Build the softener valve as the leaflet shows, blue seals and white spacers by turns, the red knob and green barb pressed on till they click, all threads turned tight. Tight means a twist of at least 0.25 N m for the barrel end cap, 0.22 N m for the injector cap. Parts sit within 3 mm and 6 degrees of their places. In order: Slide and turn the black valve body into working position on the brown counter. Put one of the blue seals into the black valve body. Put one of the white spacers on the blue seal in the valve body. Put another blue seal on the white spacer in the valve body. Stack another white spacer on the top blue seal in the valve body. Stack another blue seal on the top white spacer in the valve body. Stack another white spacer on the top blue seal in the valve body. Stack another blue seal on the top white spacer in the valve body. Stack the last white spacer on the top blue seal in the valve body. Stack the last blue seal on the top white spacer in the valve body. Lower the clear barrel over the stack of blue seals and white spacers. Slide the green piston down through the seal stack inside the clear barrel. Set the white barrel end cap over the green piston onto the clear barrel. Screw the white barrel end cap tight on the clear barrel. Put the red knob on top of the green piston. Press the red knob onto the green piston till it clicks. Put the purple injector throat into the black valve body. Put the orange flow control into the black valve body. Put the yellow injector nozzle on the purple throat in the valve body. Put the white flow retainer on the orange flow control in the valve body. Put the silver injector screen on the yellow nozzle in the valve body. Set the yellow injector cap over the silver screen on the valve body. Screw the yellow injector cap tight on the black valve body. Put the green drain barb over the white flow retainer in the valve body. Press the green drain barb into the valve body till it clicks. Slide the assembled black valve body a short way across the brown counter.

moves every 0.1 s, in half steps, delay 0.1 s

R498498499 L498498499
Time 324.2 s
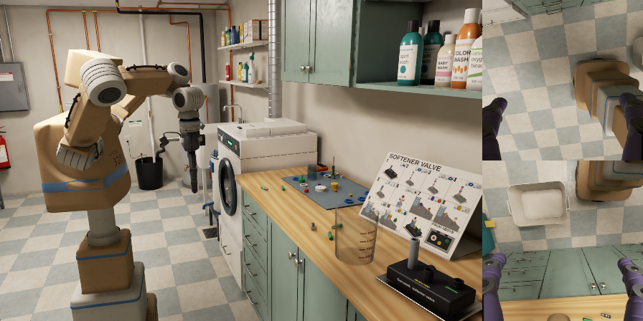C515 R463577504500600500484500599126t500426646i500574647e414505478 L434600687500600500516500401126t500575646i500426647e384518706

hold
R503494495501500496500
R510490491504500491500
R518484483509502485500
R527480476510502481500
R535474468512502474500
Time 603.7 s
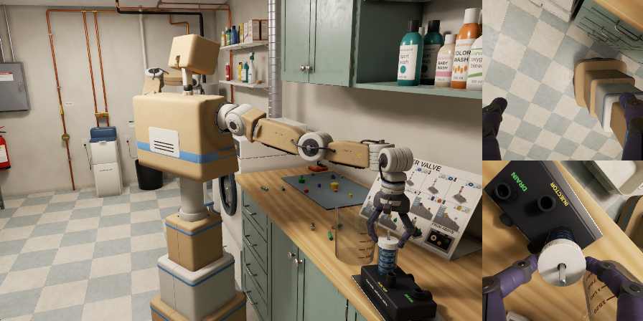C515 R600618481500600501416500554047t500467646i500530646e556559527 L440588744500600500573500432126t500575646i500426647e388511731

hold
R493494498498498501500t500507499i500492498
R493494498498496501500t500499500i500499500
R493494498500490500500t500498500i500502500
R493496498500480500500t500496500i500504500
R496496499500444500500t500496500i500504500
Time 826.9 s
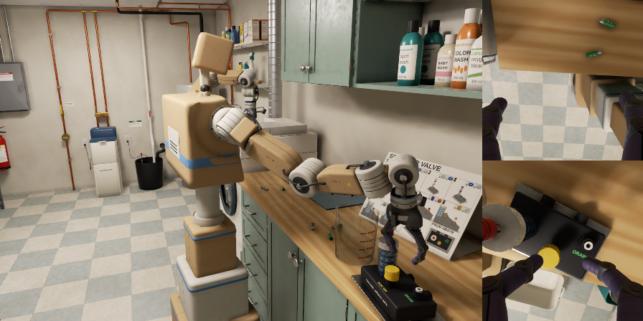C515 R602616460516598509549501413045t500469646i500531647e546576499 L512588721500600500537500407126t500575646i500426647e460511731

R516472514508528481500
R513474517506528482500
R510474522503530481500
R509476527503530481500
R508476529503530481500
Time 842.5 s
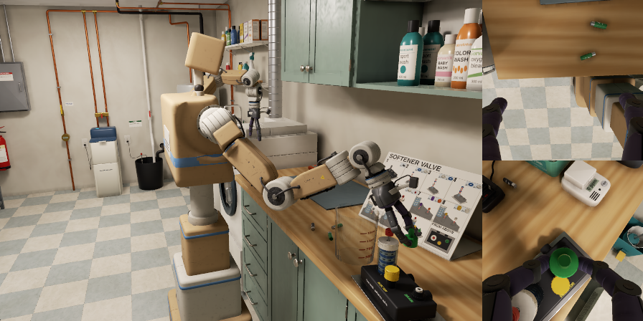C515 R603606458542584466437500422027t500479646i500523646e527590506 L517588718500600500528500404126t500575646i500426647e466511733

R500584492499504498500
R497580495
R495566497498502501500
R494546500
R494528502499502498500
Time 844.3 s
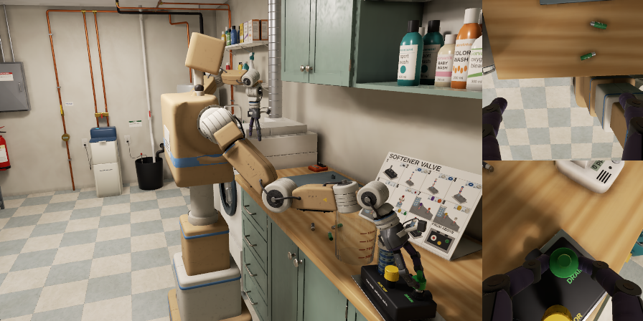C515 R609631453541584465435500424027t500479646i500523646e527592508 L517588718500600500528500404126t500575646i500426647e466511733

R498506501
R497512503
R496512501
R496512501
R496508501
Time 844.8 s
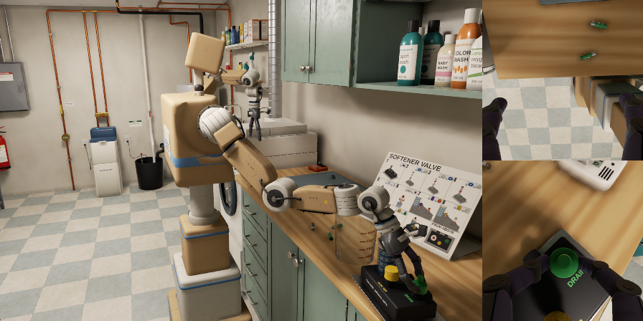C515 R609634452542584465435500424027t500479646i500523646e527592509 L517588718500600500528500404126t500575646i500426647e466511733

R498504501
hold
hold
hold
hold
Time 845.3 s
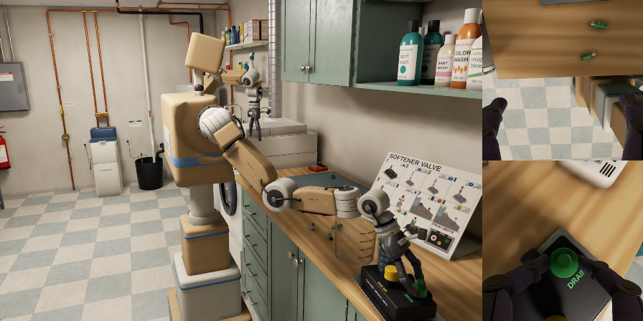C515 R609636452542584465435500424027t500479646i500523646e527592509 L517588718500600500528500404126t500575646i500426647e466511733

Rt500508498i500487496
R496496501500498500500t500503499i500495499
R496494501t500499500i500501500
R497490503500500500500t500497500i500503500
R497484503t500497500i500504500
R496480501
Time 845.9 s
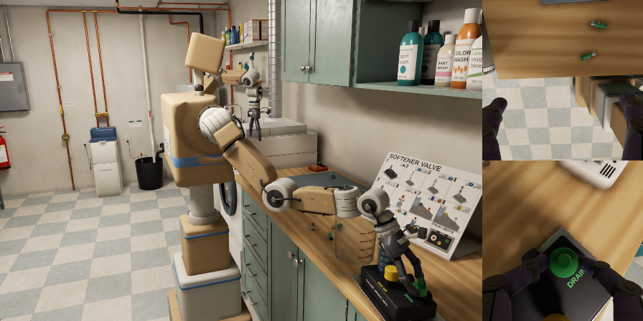C515 R609635452542584465435500424032t500476646i500525646e527592509 L517588718500600500528500404126t500575646i500426647e466511733

R496480499t500497500i500501500
R496484501
hold
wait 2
Rt500505500i500495500
hold
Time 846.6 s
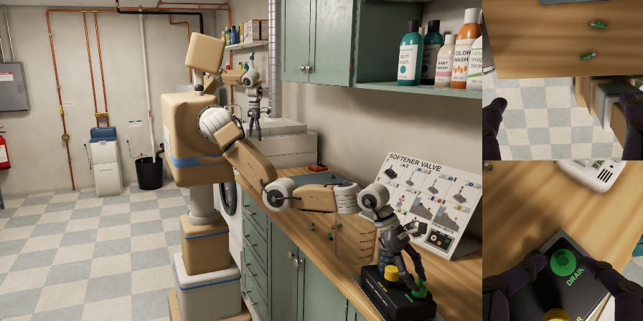C515 R609632452542584465435500424037t500473646i500527647e527592509 L517588718500600500528500404126t500575646i500426647e466511733

Rt500505500i500495500
Rt500505500i500495500
Rt500505500i500495500
Rt500505500i500495500
Rt500505500i500495500
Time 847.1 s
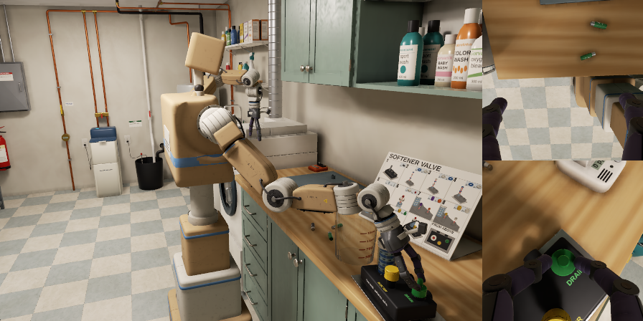C515 R609632452542584465435500424022t500481646i500520647e527592509 L517588718500600500528500404126t500575646i500426647e466511733

Rt500505500i500498500
Rt500505500i500501500
Rt500503500i500501500
Rt500510495i500483493
Rt500520489i500467483
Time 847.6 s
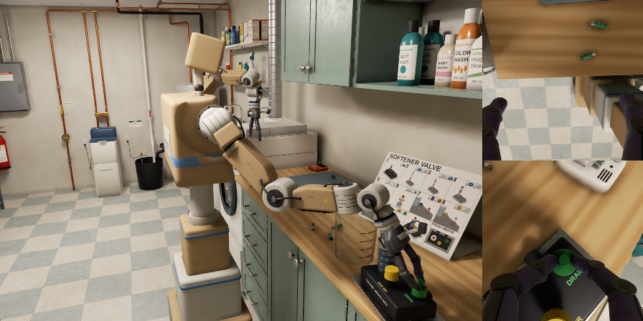C515 R609632452542584465435500424016t500487646i500519647e527592509 L517588718500600500528500404126t500575646i500426647e466511733

Rt500528483i500456473
hold
R498498501
R498500501
R498504499
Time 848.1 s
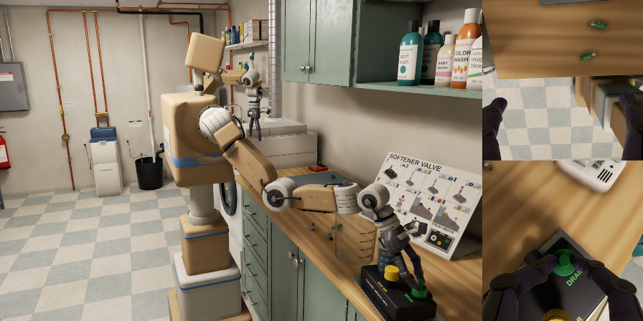C515 R609632452542584465435500424015t500487646i500519647e527592509 L517588718500600500528500404126t500575646i500426647e466511733

R499512498
R501518498
R501526498
R501530496
R501532496
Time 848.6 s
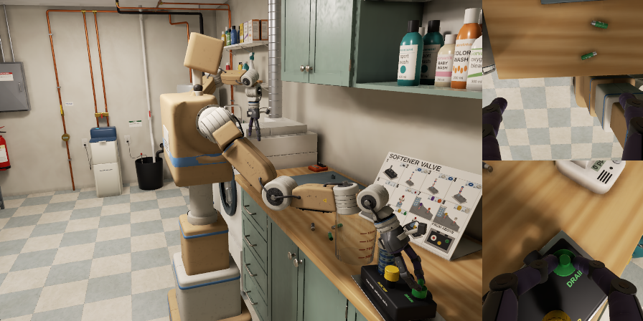C515 R609632452542583464435500424015t500487646i500519647e527591508 L517588719500600500528500404126t500575646i500426647e467511733

hold
hold
R503528495
R501522496
R499512496
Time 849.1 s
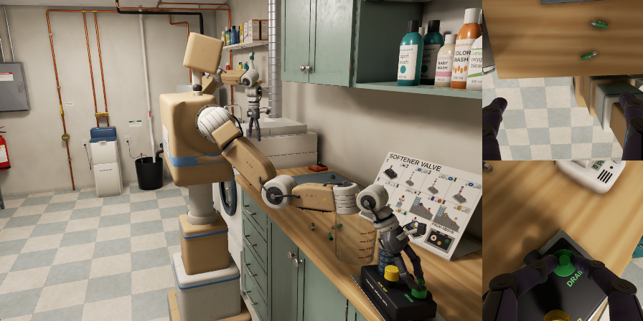C515 R609633452542583464435500424016t500487645i500519647e528591508 L517588719500600500528500404126t500575646i500426647e467511732

R498504499
R498496499
R496492501
R496490501
hold
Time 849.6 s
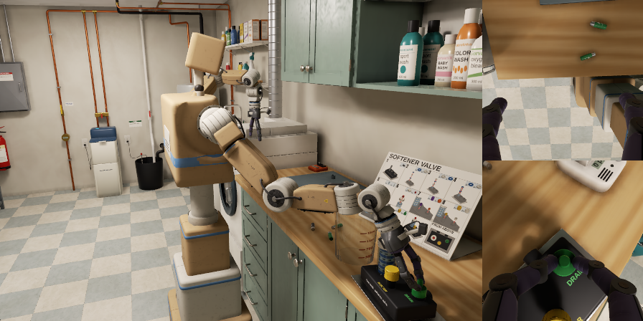C515 R609632452541584465435500424015t500487646i500519647e527592509 L518588718500600500528500404126t500575646i500426647e467511733

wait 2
Rt500523487i500461478
Rt500505496i500483492
Rt500482500i500511499
R498490501t500473501i500522500
Rt500472501i500526500
Rt500486500i500517500
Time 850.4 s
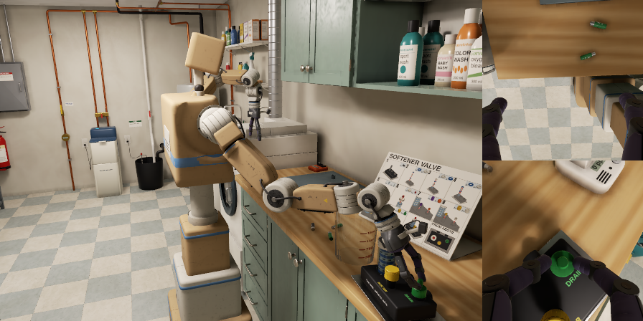C515 R609631452542584465435500424035t500473646i500524646e527592509 L517588718500600500528500404126t500575646i500426647e466511733

Ri500506500
Rt500501500
hold
hold
R494494502
R490486503498498501500
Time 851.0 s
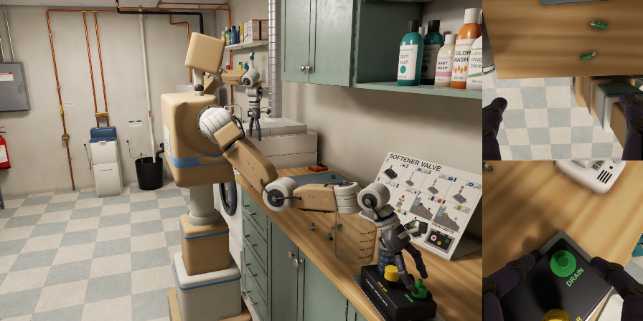C515 R609632452542584465435500424064t500460646i500540647e527592509 L517588718500600500528500404126t500575646i500426647e466511733

R481472505498492499500
R467458507497482497500
R451452511498474494500
R438456514497468495500
R431464520496466493500
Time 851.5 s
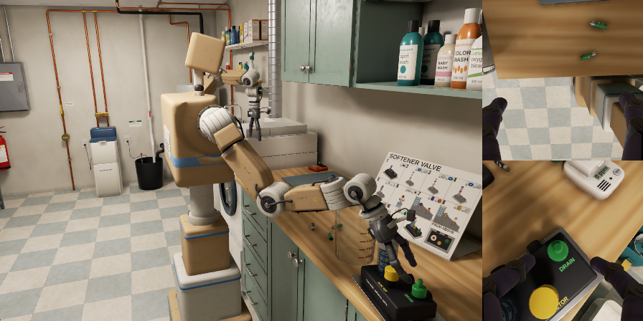C515 R601623454549582470447500415064t500460646i500540647e523597511 L517588718500600500528500404126t500575646i500426647e466511733

R432472526496464493500
R434478532496464493500
R433484538498464492500
R434488542498464492500e553466563
R439490543498466494500e556454547
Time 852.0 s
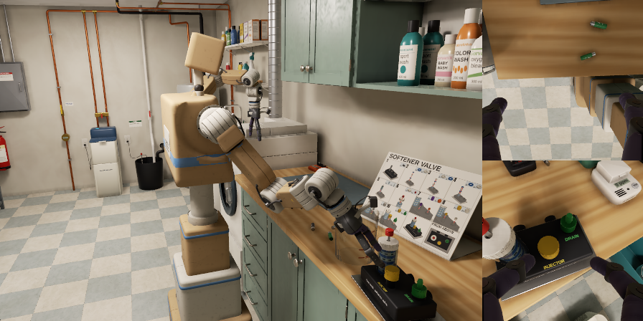C515 R584617462563576485477500403064t500460646i500540647e526600528 L517588718500600500528500404126t500575646i500426647e467511733

R451492535499472496500e542460526
R465494526501480496500
R479496516501486498500
hold
hold
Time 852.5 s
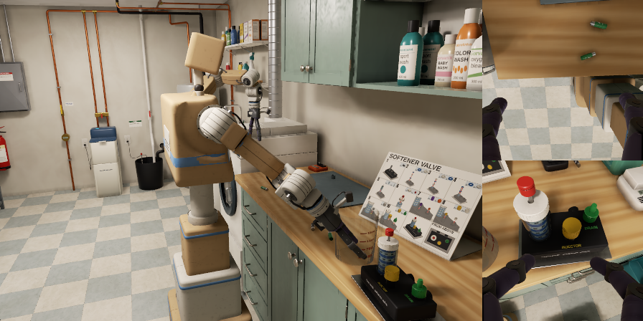C515 R574616470568574497496500400064t500460646i500540647e537590535 L517588718500600500528500404126t500575646i500426647e466511733

hold
hold
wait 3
R498500499 L498502499
R498510499e490528501 L498512499e503514497
R498526499e484550502 L498526501e503530497
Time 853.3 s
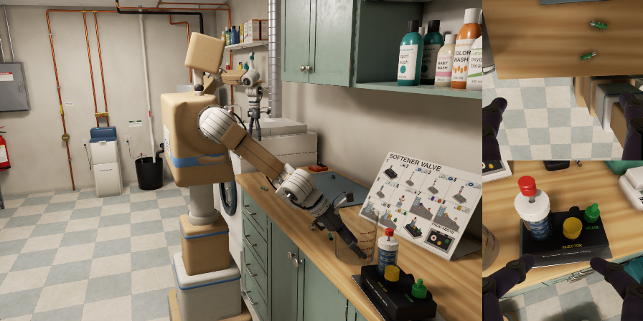C515 R574616469567574497496500400064t500460646i500540647e537590535 L517588718500600500528500404126t500575646i500426647e467511733

R498542501e482562503 L496540501e504542499
R498548501e485560504 L498548501e504546501
R498550501e486560504 L496552499e504548501
R498542501e490552501 L496542499e504544499
R498538501e492550500 L498538499e504542499
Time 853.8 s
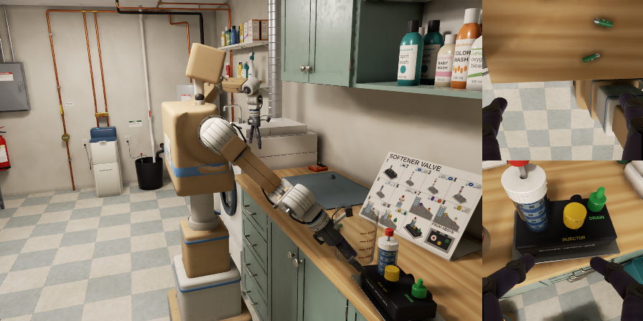C515 R575627469567574497496500400064t500460646i500540647e533604535 L517599718500600500528500404126t500575646i500426647e467522733

R496536501e494548500 L498536501e506540498
R496540501e494548500 L498540501e504540499
R498542499e494550500 L498540499e504542499
R498540499e493550498 L498540499e504544499
R498536499e493548498 L498536501e504542499
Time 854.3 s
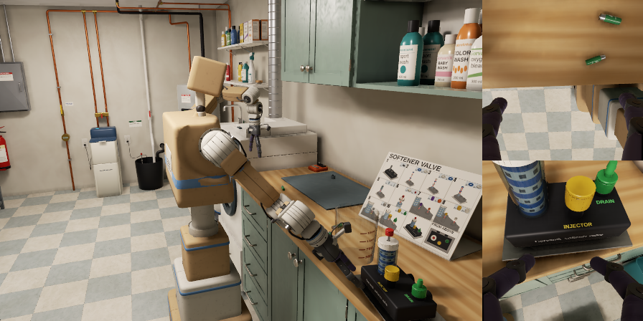C515 R574639469567574497496500400064t500460646i500540647e531618535 L517611718500600500528500404126t500575646i500426647e467533733

R498532501e493548496 L496532501e504538499
R498522501e494546493 L496522499e501532496
Re494526493 L498508499
hold
hold
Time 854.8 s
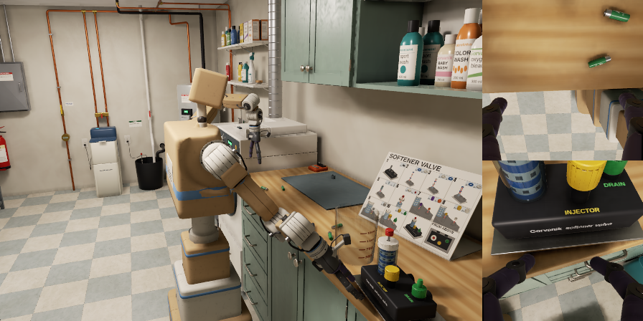C515 R574646470567574497496500400064t500460646i500540647e530629533 L517618718500600500528500404126t500575646i500426647e467541733

hold
hold
R503494495499496498500
R508488490499490496500
R512484482501484496500
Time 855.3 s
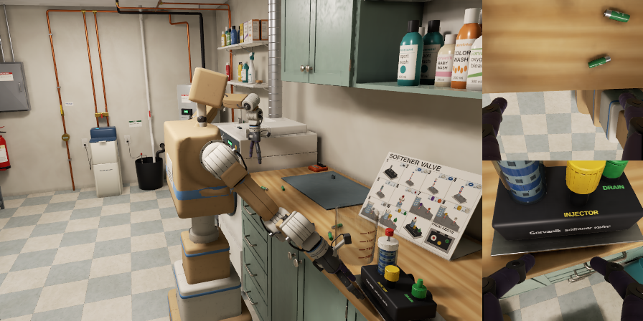C515 R575645469568573498498500400064t500460646i500540647e530628532 L517618718500600500528500404126t500575646i500426647e467541733

R515484479501480496500
R514486482501482496500
R510492489501488496500
R505494495
R499496498
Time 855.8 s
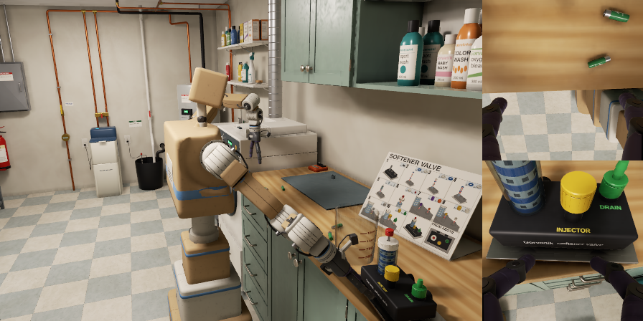C515 R579643465570571509512500401064t500460646i500540647e534622524 L517618718500600500528500404126t500575646i500426647e467541733

hold
hold
R501500502
R506504500
R513510501
R516514504
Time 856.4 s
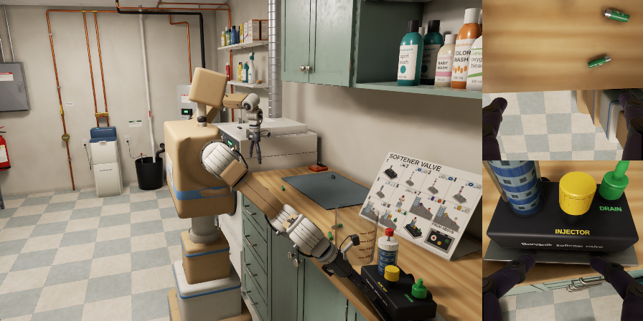C515 R580644465570571509512500401064t500460646i500540647e535622524 L517618718500600500528500404126t500575646i500426647e467541733

R517512504
R519510503
R517506502
R515504502
R516502504
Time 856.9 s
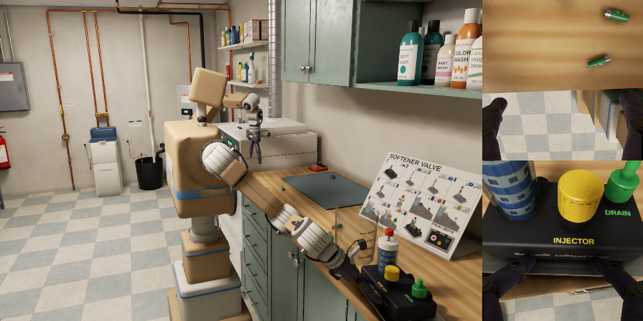C515 R585647465570571509512500401063t500459646i500540646e535622525 L517618718500600500528500404126t500575646i500426647e467541733

R522502505500498500500
R530502505500496500500
R534502505499494498500
R539502506499492498500i500501501
R539502506500490500500t500500501
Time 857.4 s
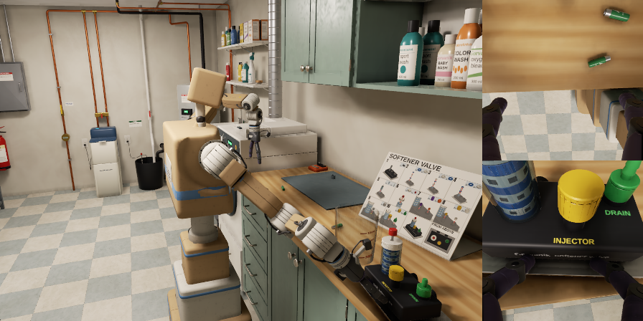C515 R589647465570571510514500401064t500460646i500540646e535621524 L517618718500600500528500404126t500575646i500426647e467541733

R538502504500488500500
R538502504499488498500
R539502506499488498500
R539502508500488500500
R541502508500488500500
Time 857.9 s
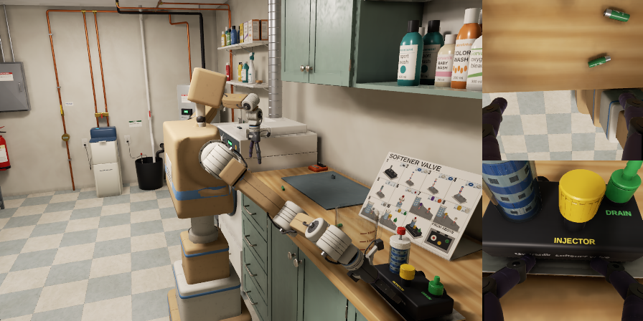C515 R596647466569571516523500403064t500460646i500540646e537618520 L517618718500600500528500404126t500575646i500426647e467541733

R539502508499488498500i500500502
R539502508499488498500
R539502506500488500500t500499500
R539502508500488500500t500499500
R537502509500488500500t500499500
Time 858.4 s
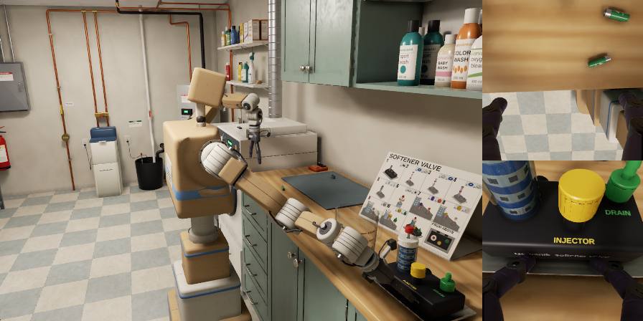C515 R604647466567571522532500405064t500459646i500540647e539613515 L517618718500600500528500404126t500575646i500426647e467541733

R538502511502486499500
R537502509501488498500
R536502509499488498500
R534500510500490500500
R530500511500492500500i500502501
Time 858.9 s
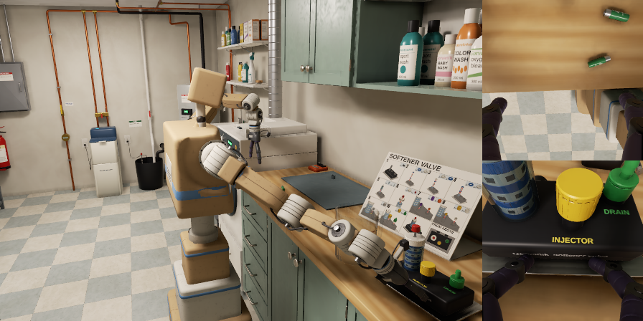C515 R612647466564571529541500409064t500458646i500539647e539607508 L517618718500600500528500404126t500575646i500426647e467541733

R525500510499492498500t500501501
R519500510t500502500i500503500
R516500512t500503500
R513500511499496498500t500504500i500505501
Ri500505501 L499498502
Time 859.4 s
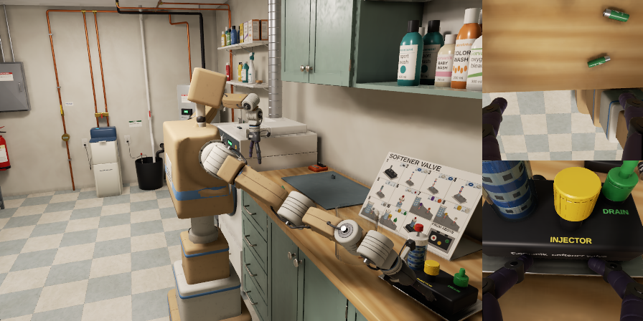C515 R615648466563571531544500410064t500457646i500538646e539603504 L517618718500600500528500404126t500575646i500426647e467541733

Rt500504500
Ri500506501
R504498509
Rt500503500
hold
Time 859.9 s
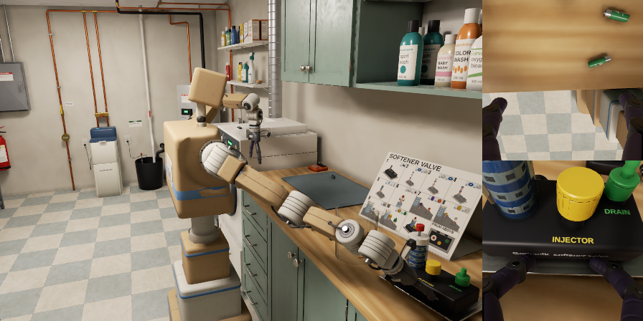C515 R616648467563571531545499411063t500460646i500540647e539602503 L517618718500600500528500404126t500575646i500426647e467541733

hold
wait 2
R496496501i500503500
R489494497t500501500i500502500
R477492491502500499500t500499500i500500499
R463486485501500498500t500498500i500497500
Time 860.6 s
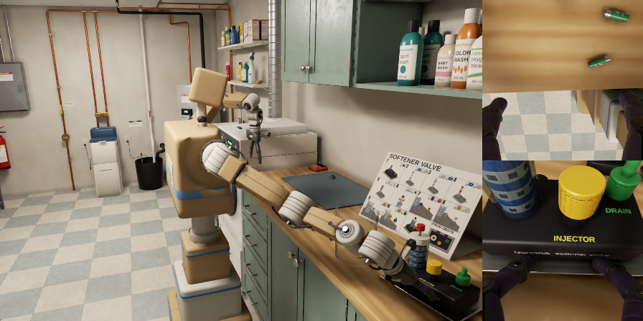C515 R616648467563571532546499411065t500462646i500543647e539603504 L517618718500600500528500404126t500575646i500426647e467541733

R448482476502500493500i500497500
R437478471504500491500
R432474468507500488500
R432470468507500488500
R437468471507498488500
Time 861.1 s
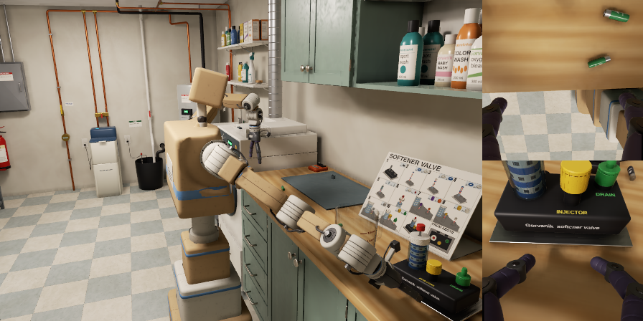C515 R602643460568565534545499411064t500460646i500541647e537606503 L517618718500600500528500404126t500575646i500426647e467541733

R442468474506498490500
R456474481504500493500
R472480487503500495500
R486488495
hold
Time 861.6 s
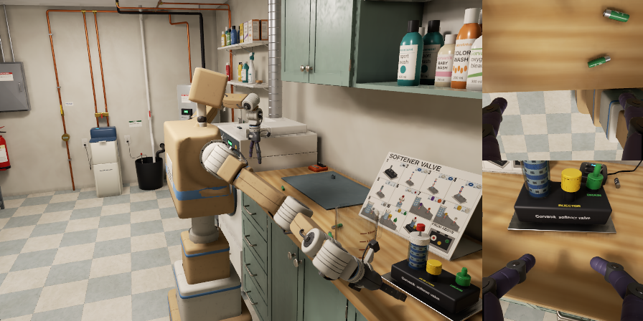C515 R590637454573558537545500411064t500460646i500540647e535605499 L517618718500600500528500404126t500575646i500426647e467541733

hold
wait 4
R497496503
hold
hold
hold
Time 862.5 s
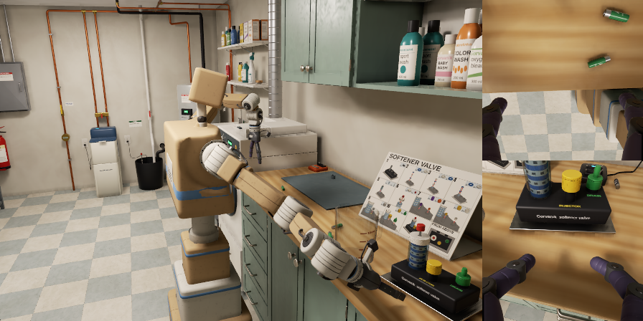C515 R590637454573558537545500411064t500460646i500540647e535605499 L517618718500600500528500404126t500575646i500426647e467541733

hold
hold
hold
hold
hold
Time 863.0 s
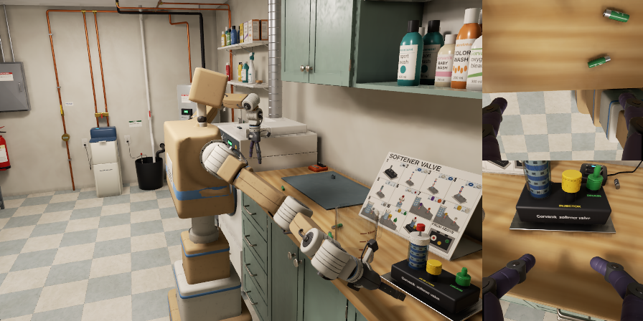C515 R590637454573558537545500411064t500460646i500540647e535605499 L517618718500600500528500404126t500575646i500426647e467541733

hold
hold
hold
hold
hold
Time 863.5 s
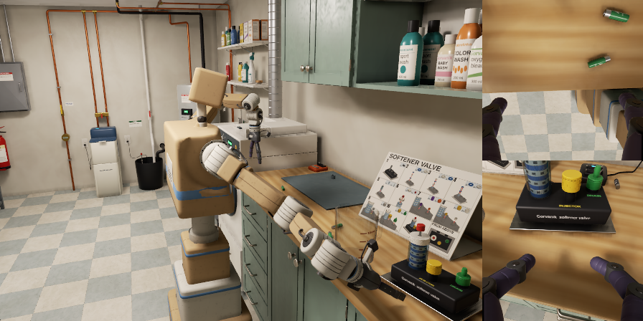C515 R590637454573558537545500411064t500460646i500540647e535605499 L517618718500600500528500404126t500575646i500426647e467541733

done
